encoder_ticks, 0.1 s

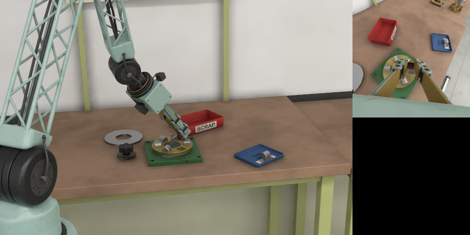R joints -6 28 134 45 -24 -19, 753 -27 104, 58 -24 -78, -39 -92 -1, 24. Torso joints 226. Base. Camera -859 -988 871, 80 48 -36, 51 -86 -3
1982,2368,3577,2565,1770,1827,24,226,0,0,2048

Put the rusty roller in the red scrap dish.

1953,2377,3525,2678,1746,1746,15,226,0,0,2048
